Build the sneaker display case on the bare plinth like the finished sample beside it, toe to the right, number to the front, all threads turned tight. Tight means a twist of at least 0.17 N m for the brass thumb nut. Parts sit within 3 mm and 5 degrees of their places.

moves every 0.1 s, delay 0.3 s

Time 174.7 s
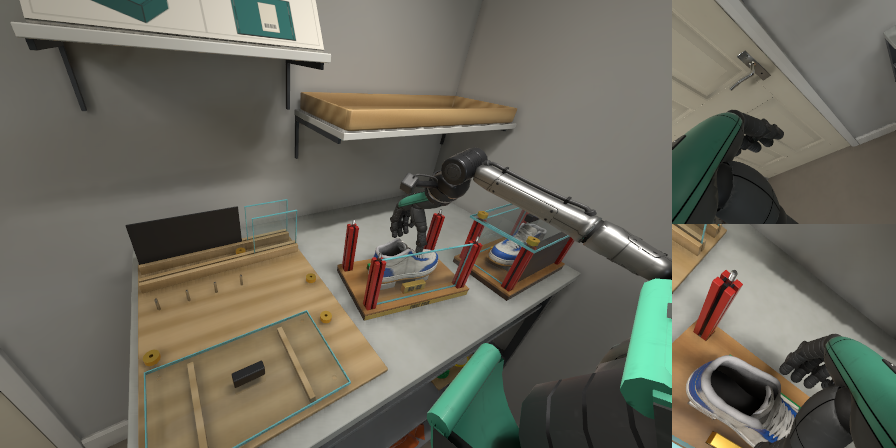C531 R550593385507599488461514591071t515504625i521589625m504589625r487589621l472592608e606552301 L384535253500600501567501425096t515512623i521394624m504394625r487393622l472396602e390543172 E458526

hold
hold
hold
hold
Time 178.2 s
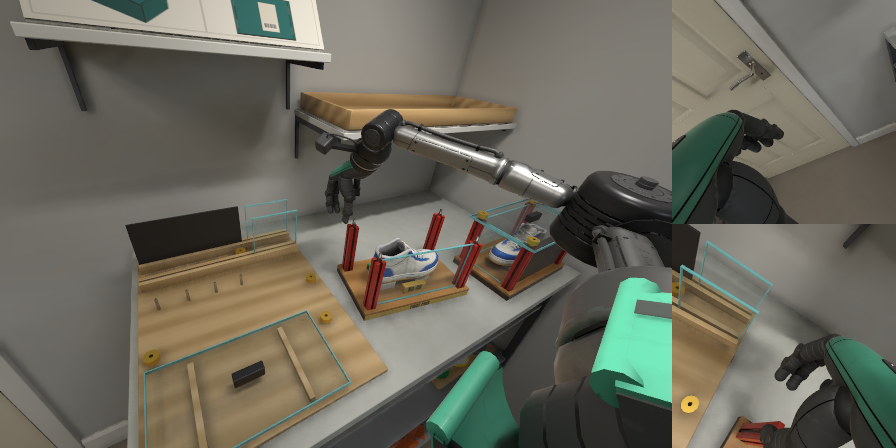C531 R507583391501599488458512590041t515521625i524577626m506575626r490540567l479539560e586540323 L384535253500600501566501425096t515512623i521394624m504394625r487393622l472396602e390543171 E458526

R442500496501498507500t500500499m500499500r500500499l500500499e467491514
R442501497501498506500t500504500i500495500m500496500
R442501497501498505500t501507499i500494499m500495499r500500498l500501498
R442501498501499504500t501511498i499493499m500494498r500500497l501500497
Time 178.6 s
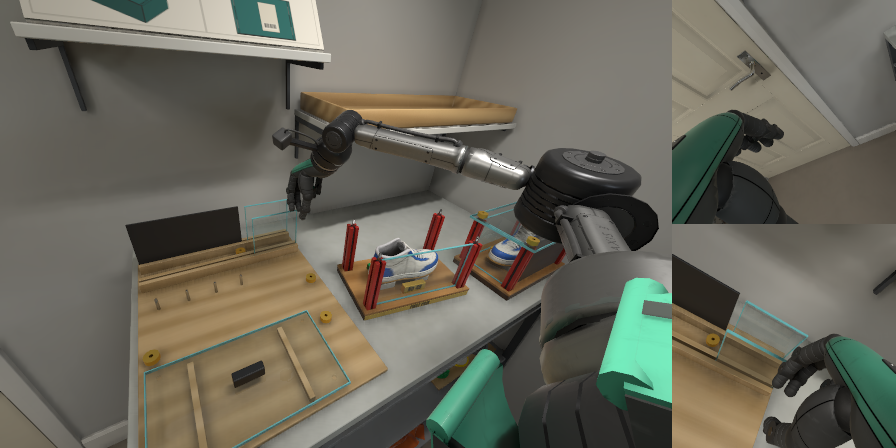C531 R483583389490599488453506588026t515528624i524569625m506568625r490540565l479539559e575536329 L384535253500600501567501425096t515512623i521394624m504394625r487393622l472396602e390543171 E458526

R442501499501499503500t500498500i500501500m501500500r500500501l500500501
R442501500501499503500t499494501m500502501l500500502e451496505
R443501500500499503500r500500502l500500502
R443501501501500503500r500500501l500500501
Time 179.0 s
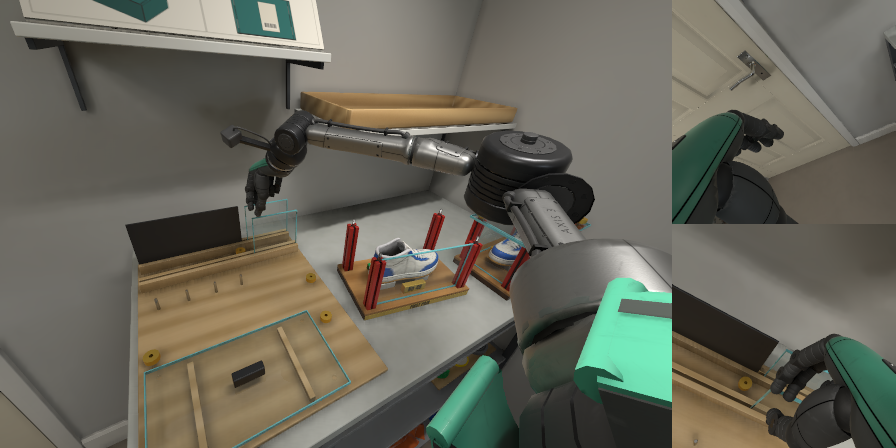C531 R460584388485598489451502587011t516536623i523561624m506562624r490540563l479539557e559534334 L384535253500600501567501425096t515512623i521394624m504394625r487393622l472396602e390543172 E458526

R443501501501500503500t500499501
R443502502501500503500
R447502502501499503500
R459503502
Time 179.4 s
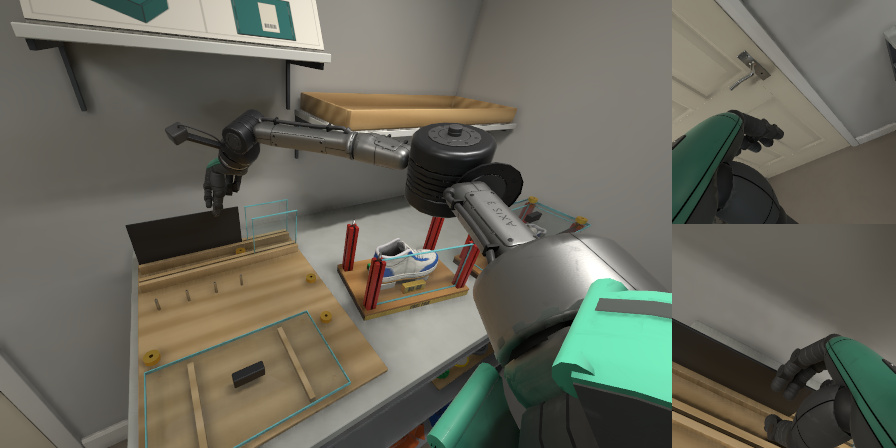C531 R437584388481598489450500587022t515529624i524566625m506565625r490540566l479539559e538533335 L384535253500600501567501425096t515512623i521394624m504394625r487393622l472396602e390543172 E458526

R474503501
R489502501
R497500501
hold
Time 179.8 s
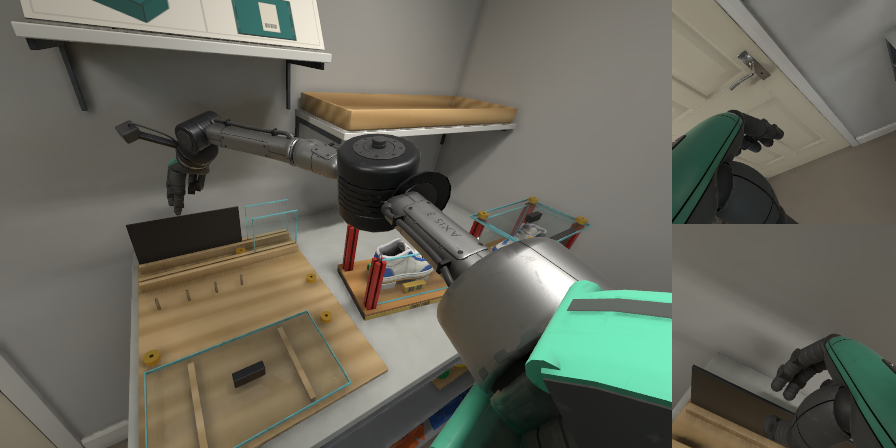C531 R417585388479597489449499586022t515528625i524566625m506565625r490540566l479539560e516537330 L384535253500600501567501425096t515512623i521394624m504394625r487393622l472396602e390543171 E458526

hold
hold
hold
hold
hold
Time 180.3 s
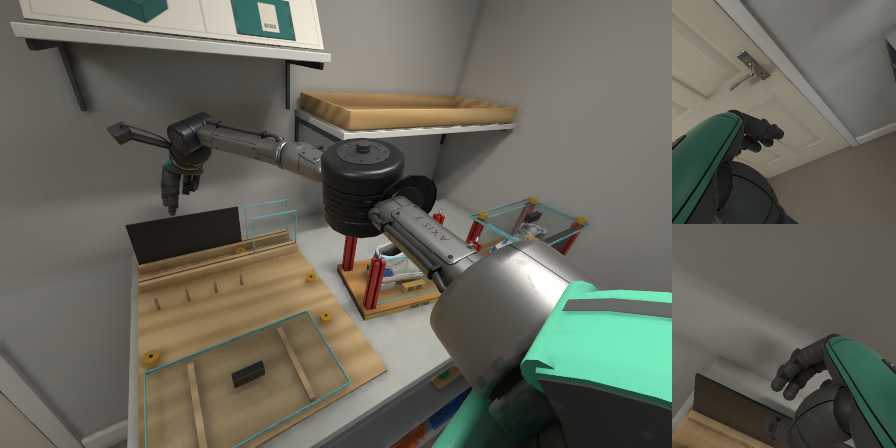C531 R415586389478597489449498586022t515528625i524566625m506565625r490540566l479539560e511539328 L384535253500600501566501425096t515512623i521394624m504394625r487393622l472396602e390543171 E458526

R501498501
hold
R500499500
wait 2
R505505504499500500500
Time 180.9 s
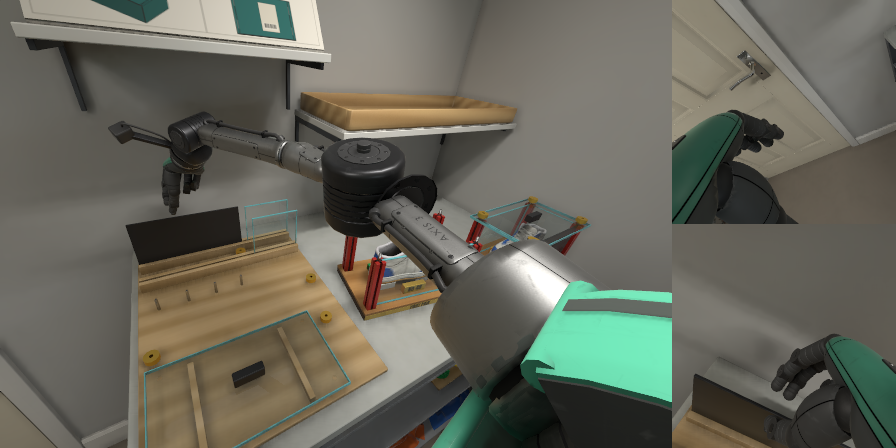C531 R416586389478597489449498586022t515528625i524566625m506565625r490540566l479539560e511538328 L384535253500600501567501425096t515512623i521394624m504394625r487393622l472396602e390543171 E458526

R509511508498500500500
R512520511497500499500
R511525509
R507523506
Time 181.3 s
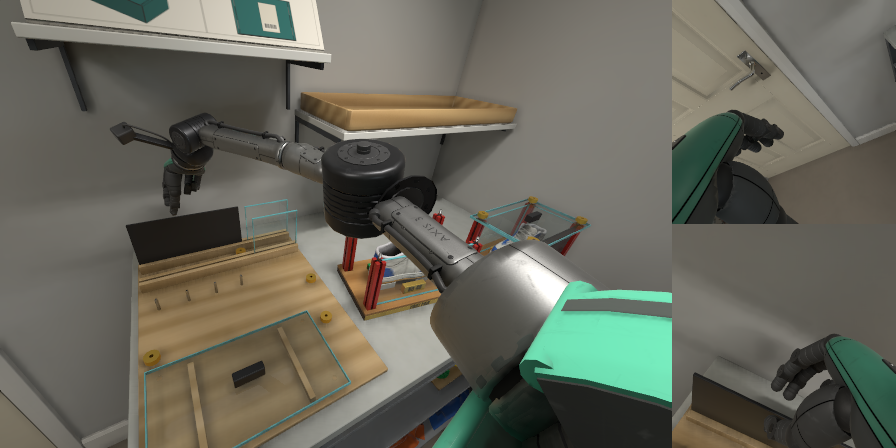C531 R416587390479597489449499586022t515528625i524566625m506565625r490540566l479539560e512539328 L384535253500600501567501425096t515512623i521394624m504394625r487393622l472396602e390543172 E458526

R503516502
R500508500
hold
R500500500
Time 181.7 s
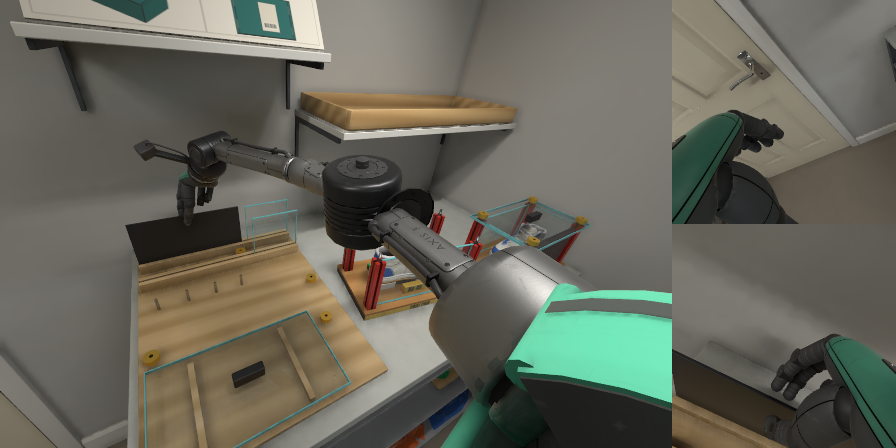C531 R420595393479597486449501586022t515528625i524566625m506565625r490540566l479539560e512543329 L384535253500600501567501425096t515512623i521394624m504394625r487393622l472396602e390543171 E458526

hold
hold
Rt500506499i500496500m500496500
hold
Rt500506500m500495500
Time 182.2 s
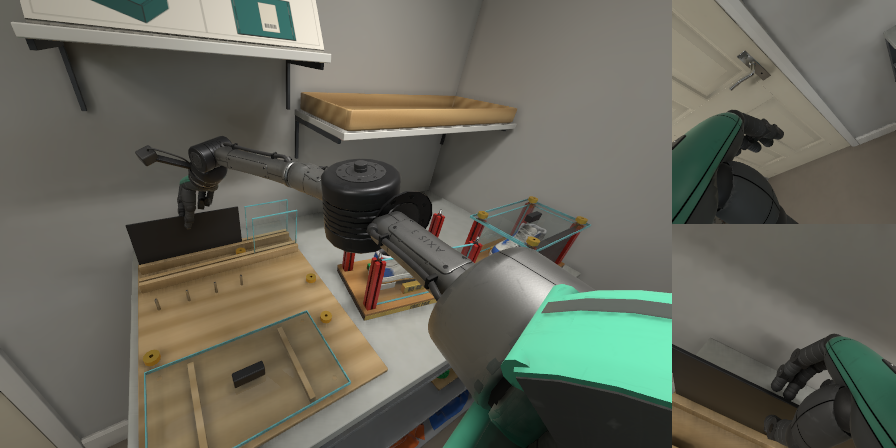C531 R420597393479597486449501586022t515528625i524566625m506565625r490540566l479539560e512545329 L384535253500600501566501425096t515512623i521394624m504394625r487393622l472396602e390543171 E458526

Ri500496500m500495500
Rt500503500i500496500m500495500
Rt500504500m500495500
Rt500505500i500496500m500495500
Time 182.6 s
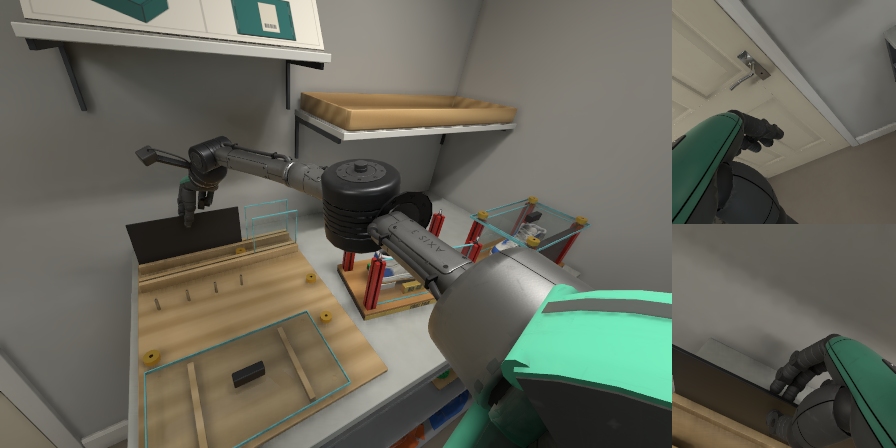C531 R420597393479597486449501586012t515534624i524562625m506560625r490540566l479539560e512545329 L384535253500600501566501425096t515512623i521394624m504394625r487393622l472396602e390543171 E458526

Ri500496500m500495500
Rt500505500i500496500m500495500
Rt500500499i500496500m500500499
Ri500496500m500501499
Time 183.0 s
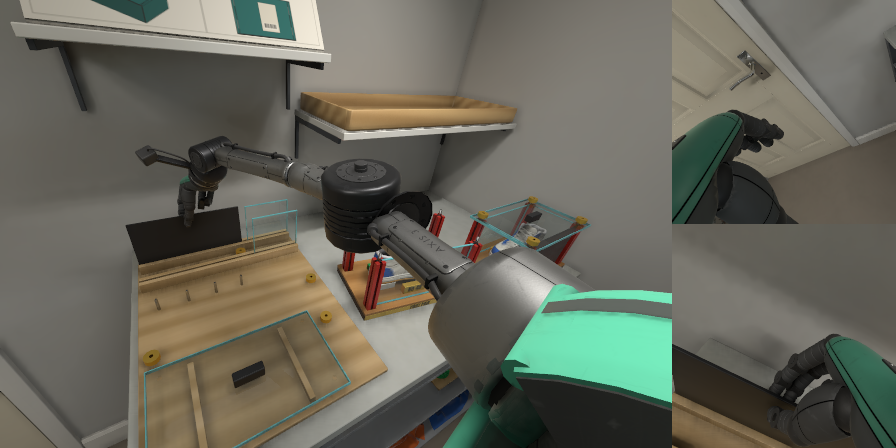C531 R420597393479597486449501586004t515538625i524557625m506555626r490540566l479539560e512545329 L384535253500600501566501425096t515512623i521394624m504394625r487393622l472396602e390543171 E458526

Rt500505499i500499500m500497499
Rt501511498i499499499m500494499r500501499l500500499
Rt501515496i499497498m500493498r500500497l501500497
Rt501515495i499495498m499493497
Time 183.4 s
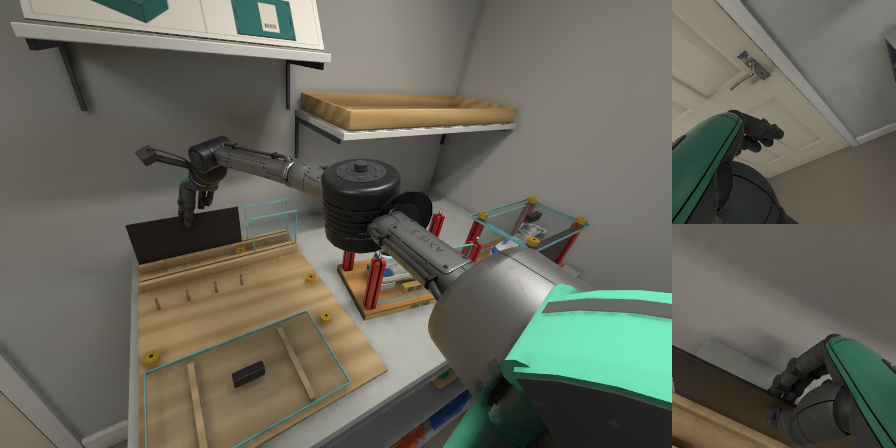C531 R420597393479597486449501586003t515537624i524554626m506555625r490540566l479539560e512545329 L384535253500600501566501425096t515512623i521394624m504394625r487393622l472396602e390543171 E458526

Rm499492496r500500497l501501497
R500495500t501513496r500500497l501501497
R500487500e500491500
R500478498500501500500r500500497l500500498e502486501
